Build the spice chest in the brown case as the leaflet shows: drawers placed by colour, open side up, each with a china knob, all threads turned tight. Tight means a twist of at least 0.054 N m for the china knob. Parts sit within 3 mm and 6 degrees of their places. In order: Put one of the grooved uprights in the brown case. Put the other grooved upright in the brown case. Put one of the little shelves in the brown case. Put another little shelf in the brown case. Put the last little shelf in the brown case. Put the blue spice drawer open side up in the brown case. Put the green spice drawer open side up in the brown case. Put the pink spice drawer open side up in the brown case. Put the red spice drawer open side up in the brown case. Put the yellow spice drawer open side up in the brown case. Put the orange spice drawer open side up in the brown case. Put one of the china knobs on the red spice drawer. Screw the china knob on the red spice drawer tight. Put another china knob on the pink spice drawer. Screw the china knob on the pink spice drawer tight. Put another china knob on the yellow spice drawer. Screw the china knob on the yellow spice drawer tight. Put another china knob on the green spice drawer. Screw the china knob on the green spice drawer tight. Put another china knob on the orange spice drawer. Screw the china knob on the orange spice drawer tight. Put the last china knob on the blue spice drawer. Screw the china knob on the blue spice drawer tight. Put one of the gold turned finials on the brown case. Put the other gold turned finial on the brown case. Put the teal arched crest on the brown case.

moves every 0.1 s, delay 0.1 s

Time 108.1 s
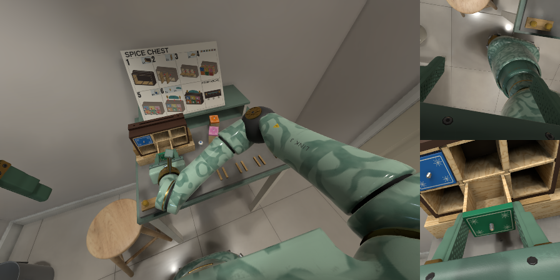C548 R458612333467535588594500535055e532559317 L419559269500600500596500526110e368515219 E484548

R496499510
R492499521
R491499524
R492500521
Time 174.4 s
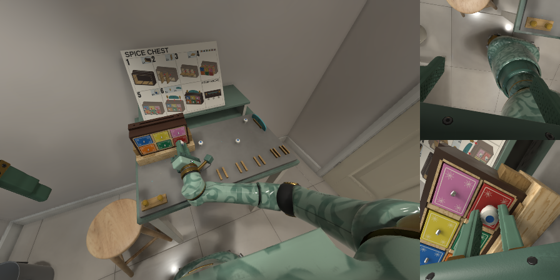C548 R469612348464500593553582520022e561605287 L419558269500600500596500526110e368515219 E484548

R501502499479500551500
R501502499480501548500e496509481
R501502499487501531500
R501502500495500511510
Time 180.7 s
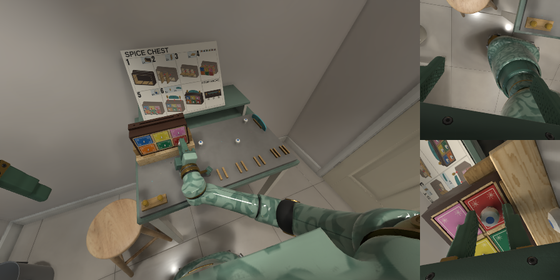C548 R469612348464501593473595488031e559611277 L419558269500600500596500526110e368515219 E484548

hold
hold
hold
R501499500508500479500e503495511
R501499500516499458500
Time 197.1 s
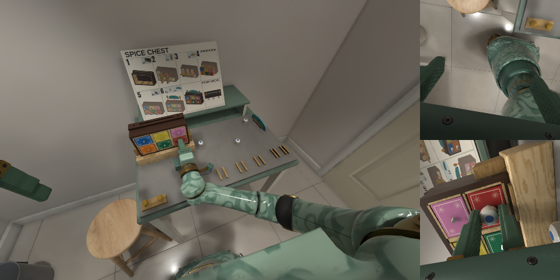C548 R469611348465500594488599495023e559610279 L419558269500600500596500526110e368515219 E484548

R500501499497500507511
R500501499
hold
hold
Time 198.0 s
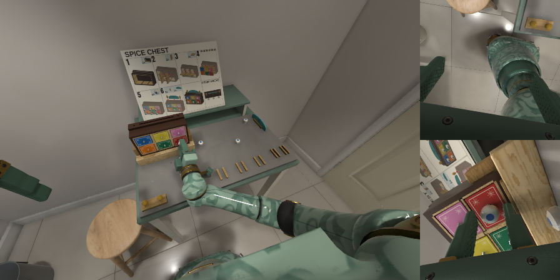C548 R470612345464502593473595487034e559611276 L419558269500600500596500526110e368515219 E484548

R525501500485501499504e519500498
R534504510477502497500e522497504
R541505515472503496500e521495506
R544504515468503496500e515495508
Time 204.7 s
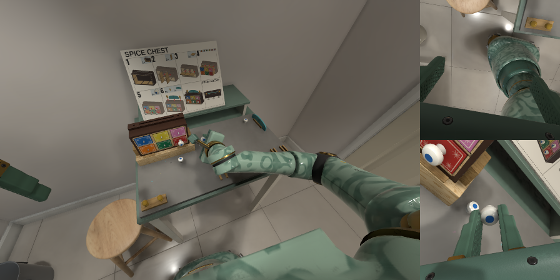C548 R493608349469548582529423556022e582587303 L419558269500600500596500526110e368515219 E484548

R485493495520487476500
R484493495519488476500
R484493494520489475500e482488513
R484493494520490475500e477479519
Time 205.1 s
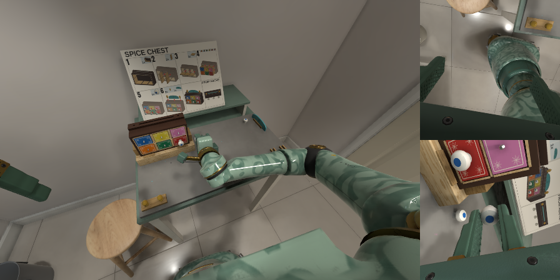C548 R486606348467534588489406532022e577585307 L419558269500600500596500526110e368515219 E484548

R484493495520492475500e472472522
R483493495520493475500e467470521
R483492495521495474500e463470518
R484492495520496474500e461472514
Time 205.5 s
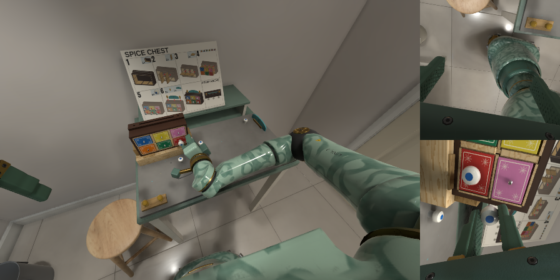C548 R479603345465519592452412499022e565574316 L419558269500600500596500526110e368515219 E484548

R484493495519497476500e462474509
R487494496516498479500e466479504
R491495498513499484500e476487501
R494497499509500488500
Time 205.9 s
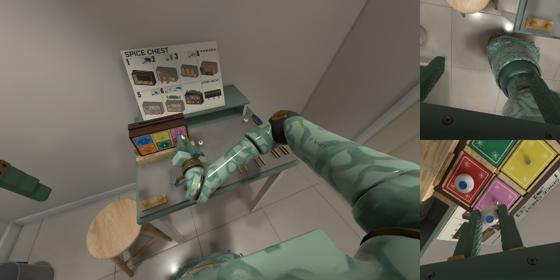C548 R473601344464505593425438475022e550563320 L419558269500600500596500526110e368515219 E484548

hold
R499499499501500498500
hold
hold
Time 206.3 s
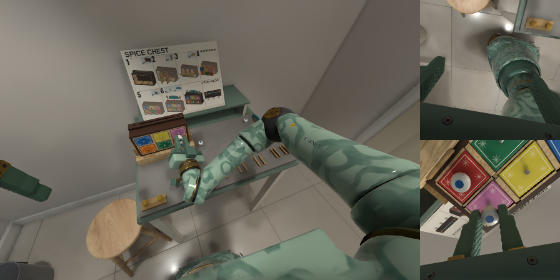C548 R471600343464501593419450470022e546562320 L419558269500600500596500526110e368515219 E484548

R500499502500501500500
R500499505
R499499506
R498499506
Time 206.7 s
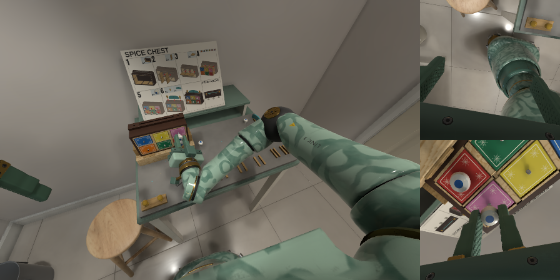C548 R471600344465501594419450470022e546562320 L419558269500600500596500526110e368515219 E484548

R497500507
R498500506
R499500503
hold
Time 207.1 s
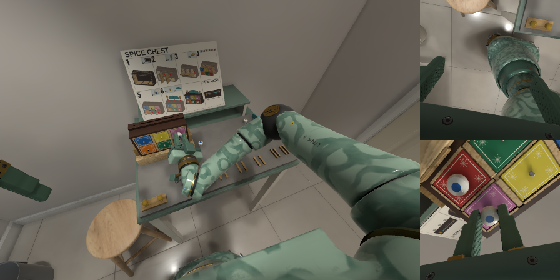C548 R470600348465501594419450470022e545560320 L419558269500600500596500526110e368515219 E484548

R500499500
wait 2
R500499500492500522506
R500499501484500544500
R501500501481500553500
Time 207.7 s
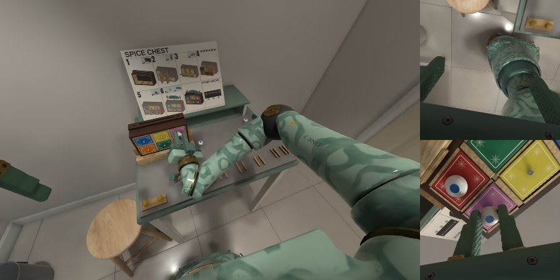C548 R470600348465501594425439473022e546561320 L419558269500600500596500526110e368515219 E484548

R501500501481500553500
R501500501481500553500e514524491
R501500501481500553500
R500500501480500554500
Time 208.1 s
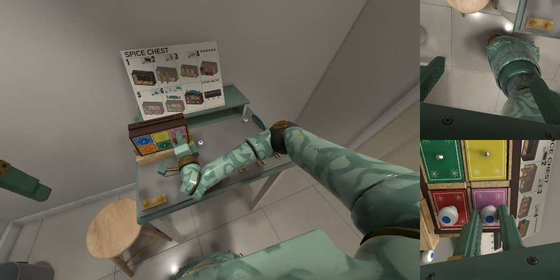C548 R470600348465501594492400498022e553572317 L419558269500600500596500526110e368515219 E484548

R500500501481501553500
R500500501481501553500e508522486
R500500501481500553500
R500499501481500554500
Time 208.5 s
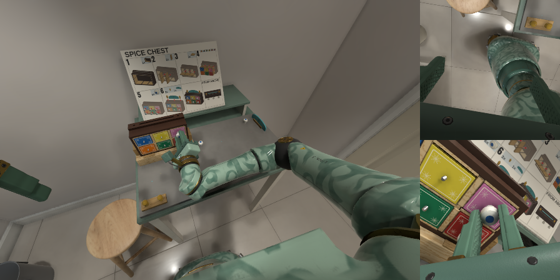C548 R470600348465501594564427525022e558583311 L419558269500600500596500526110e368515219 E484548

R501499501481501553500
R501500500480501553500e504520483
R500500500481500553500
R500500500481501553500
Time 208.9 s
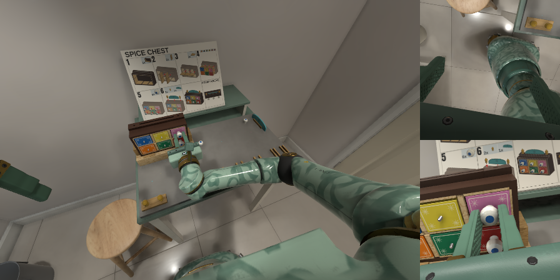C548 R470600348465501594594503535022e561592304 L419558269500600500596500526110e368515219 E484548

R500500500480501553500
R500500500480501553500e500517480
R500500500480501553500
R500500500480501553500
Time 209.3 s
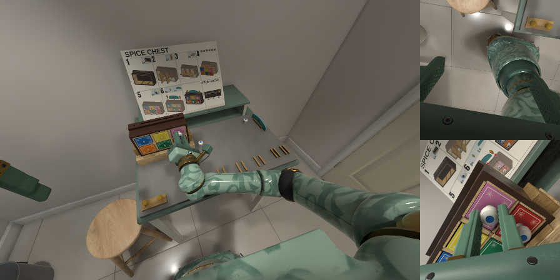C548 R470599348465500594560577522022e561600295 L419558269500600500596500526110e368515219 E484548

R500500500480500554500e497516477
R500500500480500554500
R500500500480501553500
R501500500480501552500e493512475
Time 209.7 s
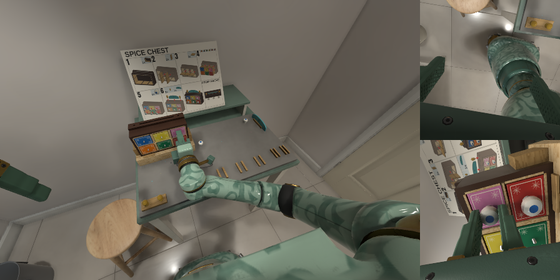C548 R469599348465500594486599494022e560607285 L419558268500600500596500526110e368515219 E484548

R501501500481501550500
R500501500488500532500
R500501500495500511510
R500500500499500501509
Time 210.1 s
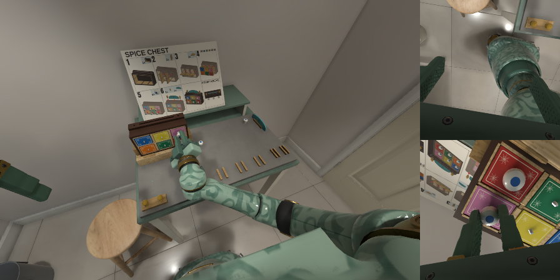C548 R470599348465500594429566473022e557611276 L419558269500600500596500526110e368515219 E484548

hold
hold
hold
hold
R501500499508500478500e504495512
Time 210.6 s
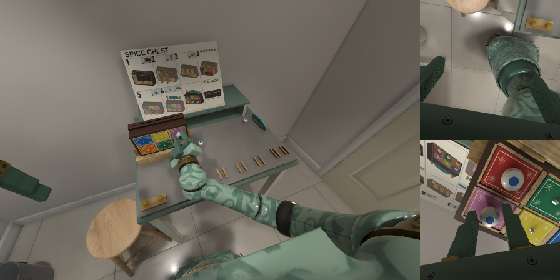C548 R470599348465501594429565473031e557611276 L419558269500600500596500526110e368515219 E484548

R501499499516500456500
R501499500520500448500e508487526
R500499500520499447500
R501500500519500446500
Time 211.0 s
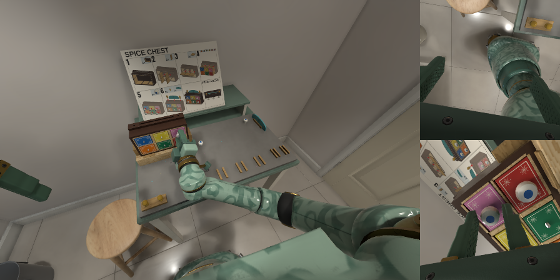C548 R470599348465500594470595488031e559608283 L419558269500600500596500526110e368515219 E484548

R500500500519500447500e503485524
R500499500520500447500
R500499500520500447500
R500500500519500447500e501482522
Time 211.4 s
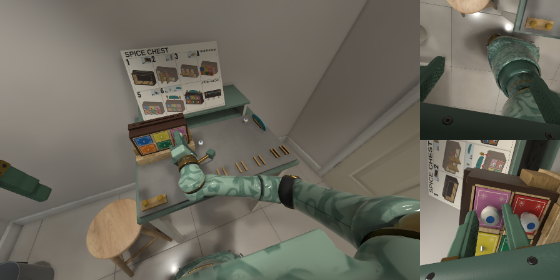C548 R470599348465500594547587517031e561601293 L419558269500600500596500526110e368515219 E484548

R500500500519500447500
R500499500519500446500
R500499500519500447500e497479521
R500499500519499447500
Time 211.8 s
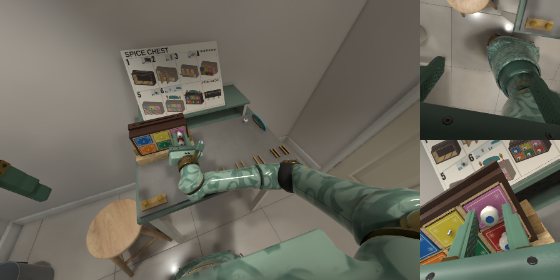C548 R470600348466501594592520534031e561594301 L419558269500600500596500526110e368515219 E484548

R500500500519499447500
R500500499519500447500
R500499499520500446500e491477517
R500499500520500447500
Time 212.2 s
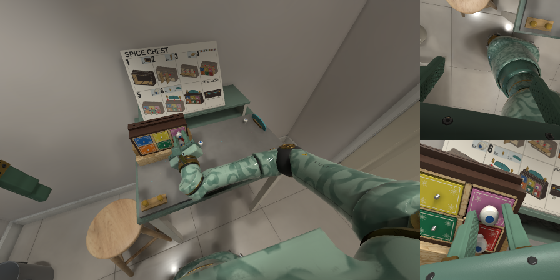C548 R470600347465501594575441528031e559585309 L419558269500600500596500526110e368515219 E484548

R500499500519500447500
R500500500519500447500
R500499499519500447500e486473512
R500499500519500447500
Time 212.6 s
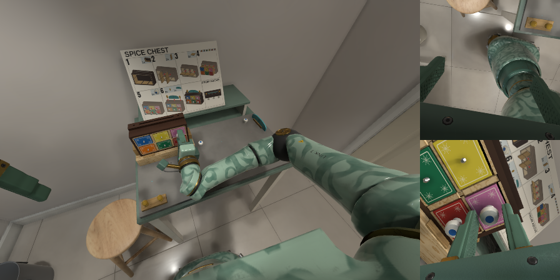C548 R470600347465500594509400504031e555575315 L419558268500600500596500526110e368515219 E484548

R500499500519500447500
R500500499520500447500
R499500499518500450500
R500500500511501469500
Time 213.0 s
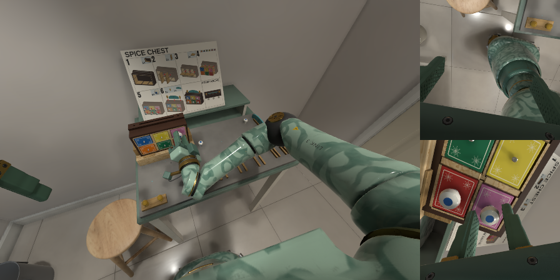C548 R470600347465500594436427476031e548564319 L419558269500600500596500526110e368515219 E484548

R500499500504501489496
hold
R500499500500500500496
hold
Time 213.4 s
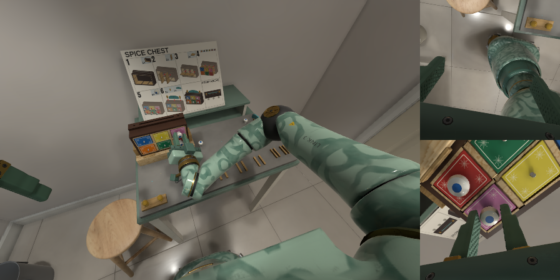C548 R470600348465501594419450470027e545561320 L419558269500600500596500526110e368515219 E484548

R500500499500500500496
hold
R500500500498500504496
R500499500491500522500
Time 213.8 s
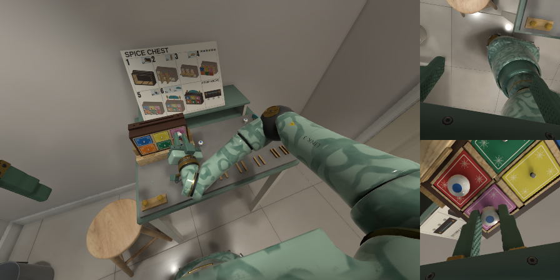C548 R470600347465501594419450470022e545561320 L419558269500600500596500526110e368515219 E484548

R501499500484500542500e514518497
R501500500482500552500
R501500500481500553500
R501499500481500553500
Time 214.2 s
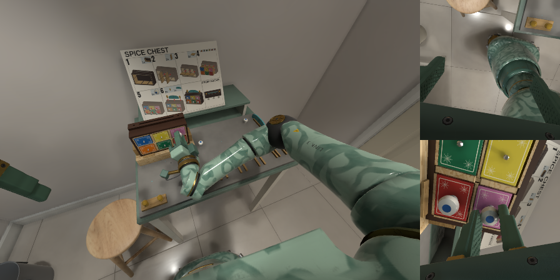C548 R470600347465501594464408487022e550567318 L419558268500600500596500526110e368515219 E484548

R501499500481500553500
R500500500481500553500e511522488
R500500500481500553500
R500500500481500553500
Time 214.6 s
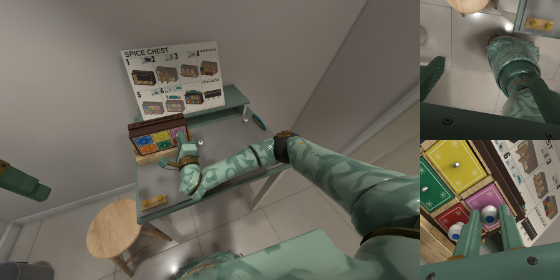C548 R470600348465501594540410516022e556578314 L419558269500600500596500526110e368515219 E484548

R501500500481500553500
R501500500481500553500e507520485
R500500500480500554500
R500499500480501553500
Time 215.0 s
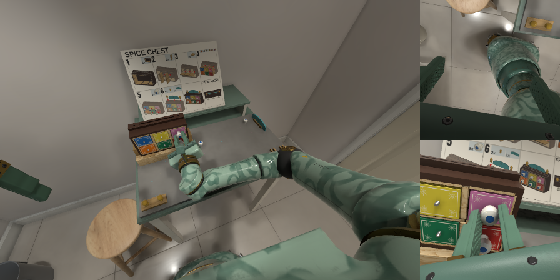C548 R470600348465501594590472534022e560588307 L419558269500600500596500526110e368515219 E484548

R500499500480501553500
R500500500481501554500e502519481
R500500500481501553500
R500500500480501553500
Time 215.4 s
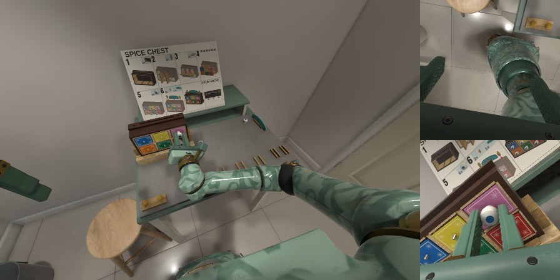C548 R470599348465500594580553530022e561596299 L419558269500600500596500526110e368515219 E484548

R500500500480501553500e499517478
R500500500481501553500
R500500500480500554500
R500500500480500553500e496514477
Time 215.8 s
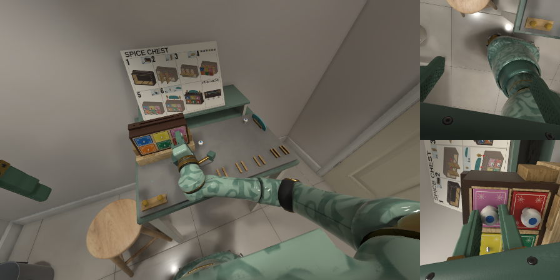C548 R470599348465500594516599505022e561604290 L419558269500600500596500526110e368515219 E484548

R500500500480500553500
R500500500480501553500e493512476
R500500500481501550500
R500500500489500531500
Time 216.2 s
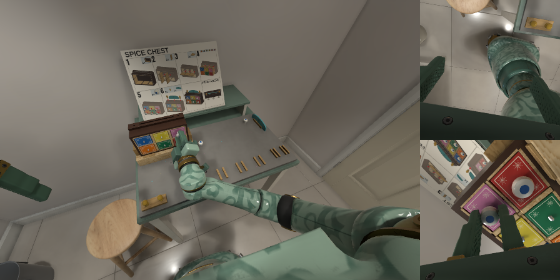C548 R470599348465501594450584480022e559609280 L419558269500600500596500526110e368515219 E484548

R500500500496500511510
R500500500499500502509
hold
hold
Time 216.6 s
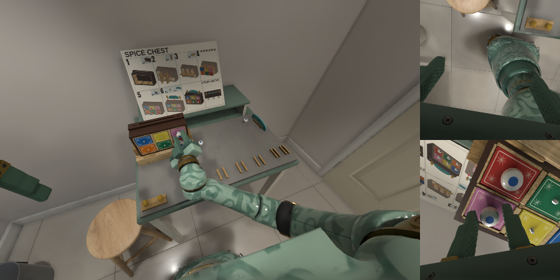C548 R470599348465501594428564473031e557611275 L419558269500600500596500526110e368515219 E484548

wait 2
R500499500509500478500
R501499500517500456500e507490523
R501500500519500447500
R501500500519500446500
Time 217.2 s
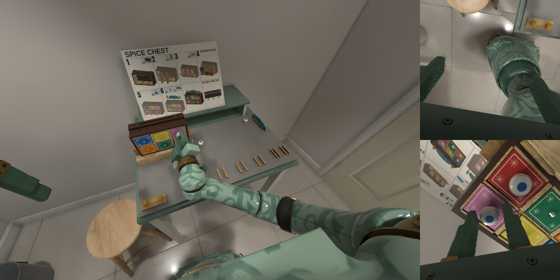C548 R470599348465500594452586482031e559609280 L419558269500600500596500526110e368515219 E484548

R500499500519500447500e505485526
R500499500520499447500
R500499500520499446500
R500500500519500447500e501483522
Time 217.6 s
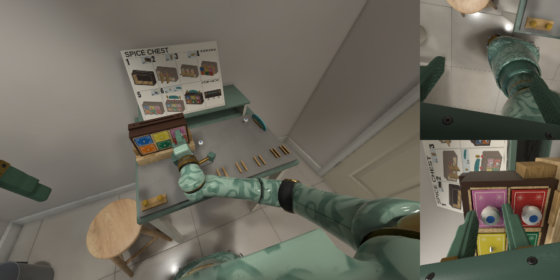C548 R470599348465500594529595510031e561603291 L419558269500600500596500526110e368515219 E484548

R500499500519500447500
R500499500520500446500
R500499500520500446500e498481521
R501500500519500447500
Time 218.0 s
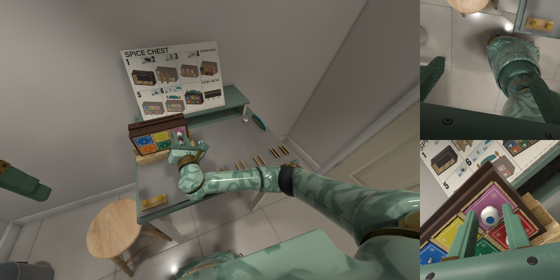C548 R470600348465501594586540532031e561596299 L419558269500600500596500526110e368515219 E484548

R500500500519500447500
R500499499519499447500e494477519
R500499500519499447500
R500499500519500447500
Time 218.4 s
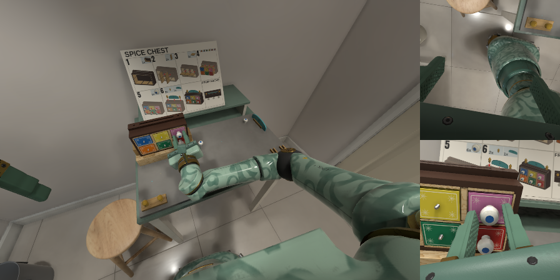C548 R470600347465501594585459532031e560587308 L419558269500600500596500526110e368515219 E484548

R499500500520500447500
R500499500520500447500e489476514
R500499500519500447500
R500499499519500447500
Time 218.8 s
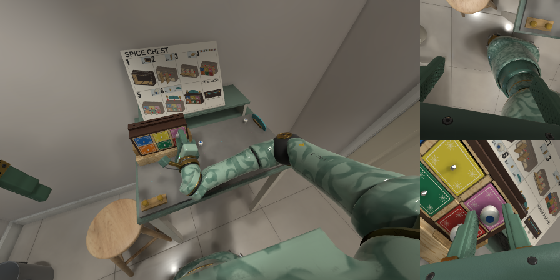C548 R470600348465500594528404510031e556577314 L419558269500600500596500526110e368515219 E484548

R500500499519500447500e485475511
R500500500519500447500
R499500500519500447500
R499499499519501450500
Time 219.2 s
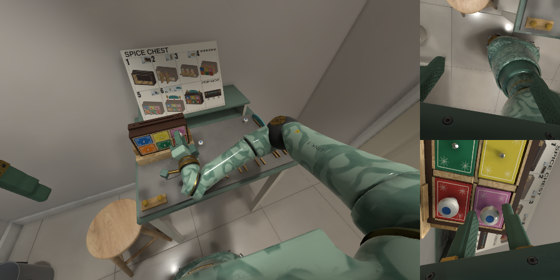C548 R470600348465501594452414483031e550567319 L419558268500600500596500526110e368515219 E484548

R500499499512501469500
R500499500504500488496
hold
R501500500499500501496
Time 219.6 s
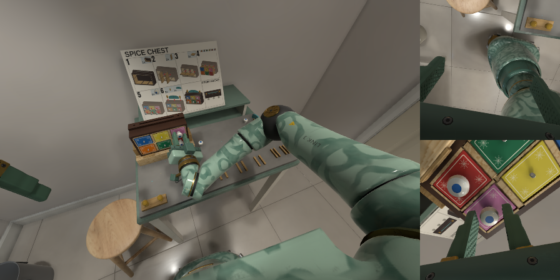C548 R470600348465500594418451470027e545560320 L419558269500600500596500526110e368515219 E484548

hold
R500500499500500501496
hold
R500500499498500504496
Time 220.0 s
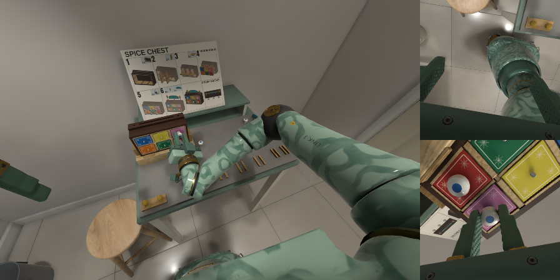C548 R470600348465501594419450470023e545560320 L419558268500600500596500526110e368515219 E484548

R500499499491500522500
R500500500484500541500e513518496
R501500500482500551500
R501499500481500553500
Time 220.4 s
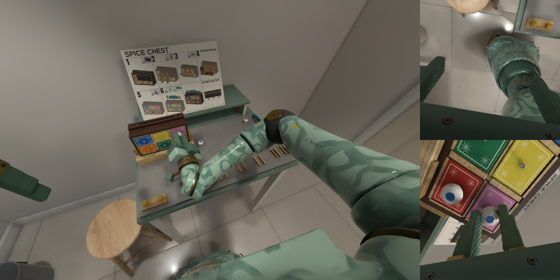C548 R470600348465501594438424478022e548564319 L419558269500600500596500526110e368515219 E484548

R501499500480500553500
R501499500480500554500e513523489
R501500500481500554500
R501500500481500553500
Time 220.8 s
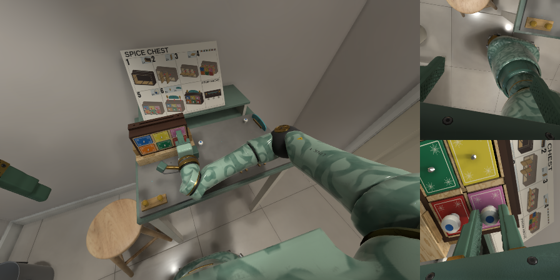C548 R470600348465501594502400502022e555575315 L419558269500600500596500526110e368515219 E484548

R501500500481500553500
R500500500480500553500e508522485
R500500500481501553500
R500499499481501553500
